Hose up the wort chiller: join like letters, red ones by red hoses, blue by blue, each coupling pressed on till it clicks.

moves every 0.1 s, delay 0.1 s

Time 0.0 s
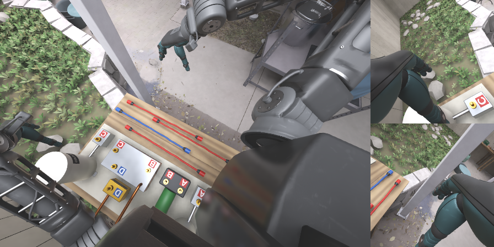C572 R489596343499600501412499548096t515488623i521606624m504606625r487607622e599524330 L382603271500600500587500451096t515512623i521394624m504394625r487393622e436611195

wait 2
Li501500500r500511501
Li502500500m501500500r500542494
Li502500500m502500500r502563467
Lr503549448
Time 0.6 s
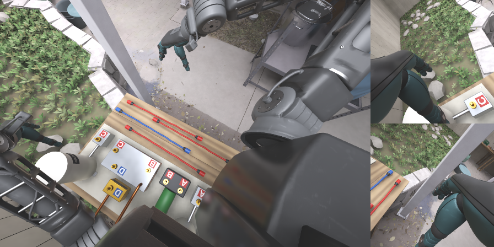C572 R489596343499600501412499548096t515488623i521606624m504606625r487607622e599524330 L382603270500600500587500451096t515512623i523395624m505394625r488439612e436611195

Lr502522457
Lr501503478
Lr500500492
Lr500499496
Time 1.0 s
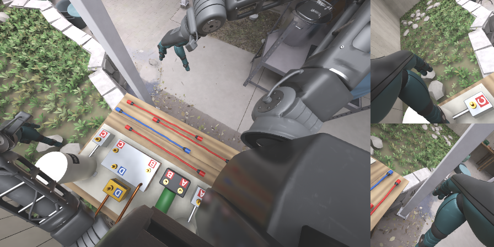C572 R489596343499600501412499548096t515488623i521606624m504606625r487607622e599524330 L382603270500600500587500451096t515512623i523394624m506394625r490460568e436611195

hold
Ri501500500r500489501
Ri502500500m501500500r500458494
Ri502500500m502500500r502437467
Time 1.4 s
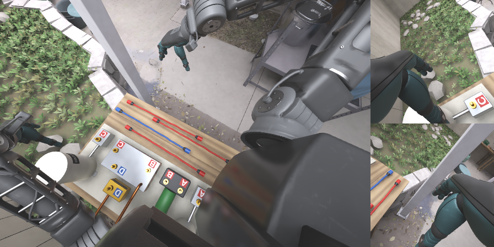C572 R489596343499600501412499548096t515488623i522605624m504606625r487589622e599524330 L382603270500600500587500451096t515512623i523394624m506394625r490460566e436611195

Rm502500500r503451448
Rr502480458
Rr501497480
Rr500499493
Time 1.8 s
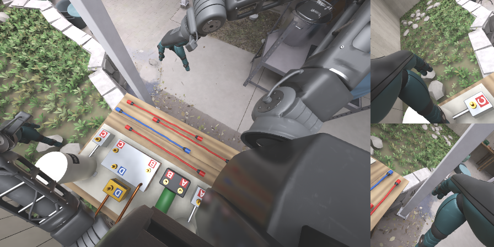C572 R489596343499600501412499548096t515488623i523606624m506606625r490540572e599524330 L382603270500600500587500451096t515512623i523394624m506394625r490460566e436611195

Rr500500495
R500498500 L500498500
R500494500e500494500 L500494500e500494500
R500488500e500487500 L500488500e500487500
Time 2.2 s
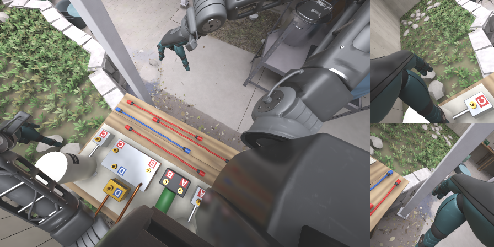C572 R489595343499600500412499548096t515488623i523606624m506606625r490540566e599524330 L382603270500600500587500451096t515512623i523394624m506394625r490460566e436611195

R500482500e500481500 L500482500e500482500
R500477500e501480499 L500477500e499478501
R500474500e501480499 L500474500e499476502
R500477500e501479500 L500477500e499478501
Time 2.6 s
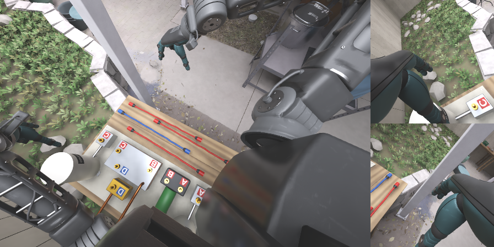C572 R489594343499600501412499548096t515488623i523606624m506606625r490540566e599525329 L382602270500600500587500451096t515512623i523394624m506394625r490460566e436612195

R500480500e500479500 L500480500e500479500
R500481500e500479500 L500480500e500480500
R500480500e500480500 L500479500e500480500
R500479500e500480500 L500479500e500479500
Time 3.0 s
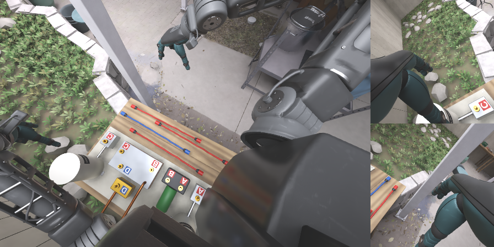C572 R489594343499600501412499548096t515488623i523606624m506606625r490540566e599523329 L382602270500600500587500451096t515512623i523394624m506394625r490460566e436610196

R500479500e500479500 L500479500e500479500
R500479500e500479500 L500480500e500479500
R500480500e500479500 L500481500e500480500
R500480500e500480500 L500480500e500480500
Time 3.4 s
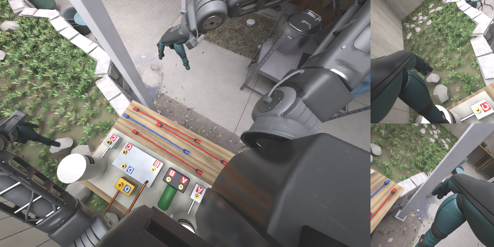C572 R489594343499600501412499548096t515488623i523606624m506606625r490540566e599525329 L382602270500600500587500451096t515512623i523394624m506394625r490460566e436611196

R500480500e500480500 L500480500e500480500
R500480500e500480500 L500480500e500480500
R500481500e500480501 L500481500e500480500
R500483500e499480501 L500482500e501481499
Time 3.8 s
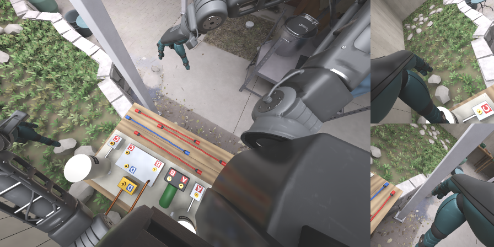C572 R489594343499600501412499548096t515488623i523606624m506606625r490540566e599523329 L382602270500600500587500451096t515512623i523394624m506394625r490460566e436610196

R500487500e498481502 L500487500e502484498
R500493500e499488501 L500493500e501491499
hold
hold
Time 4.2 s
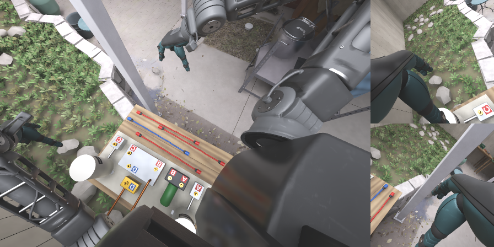C572 R489596343499600500412499548096t515488623i523606624m506606625r490540566e599524330 L382604270500600500587500451096t515512623i523394624m506394625r490460566e436611195

hold
hold
hold
B502500504
B507500516
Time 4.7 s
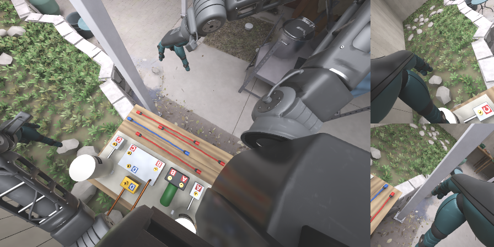C572 R489596343499600501412499548096t515488623i523606624m506606625r490540566e599523330 L382603270500600500587500451096t515512623i523394624m506394625r490460566e436611195

B513500533
B519500549
B523499560
B526497565
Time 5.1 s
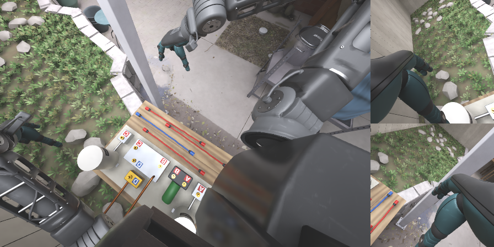C572 R489596343499600501412499548096t515488623i523606624m506606625r490540566e599523330 L382603270500600500587500451096t515512623i523394624m506394625r490460566e436611195

B525496564
B522496558
B517496548
B512497533
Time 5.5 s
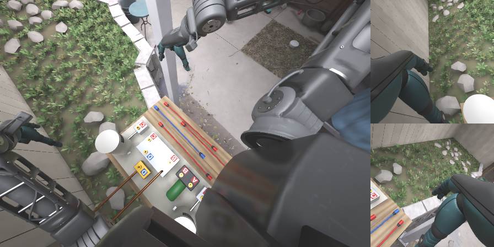C572 R489596343500600500412499548096t515488623i523606624m506606625r490540566e599523330 L381603270500600500587500451096t515512623i523394624m506394625r490460566e436611195

B505499515
hold
hold
hold
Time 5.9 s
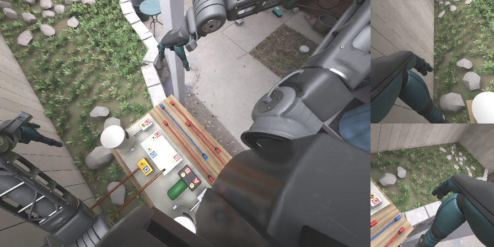C572 R489596343500600501412499548096t515488623i523606624m506606625r490540566e599523330 L382603270500600500587500451096t515512623i523394624m506394625r490460566e436611195

hold
hold
hold
Rt500509501i500488501m500491500 L508506500501503501500t500491501i500512501m500509500e500505491
Rt500512501i500485501m500488500 L517513501502506501500t500488501i500515501m500512500e499510481
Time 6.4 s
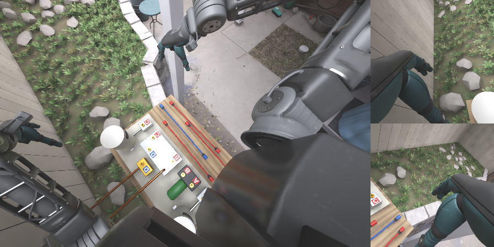C572 R489596343499600501412499548096t515488623i523605625m506606625r490540566e599523330 L382603271500600500587500451096t515512623i523395624m506394625r490460566e436612194

Rt500514501i500487500m500488500 L526521501502509502500t500486501i500513500m500512500e499514472
Rt500512500i501489500m500488500 L532524501502511502500t500488500i501511500m500512500e500515468
Rt500512500i501488500m500488500 L538528501502513502500t500488500i501512500m500512500e508519471
Rt500512500i500488500m500488500 L543531501502515502500t500488500i500512500m500512500e516524475
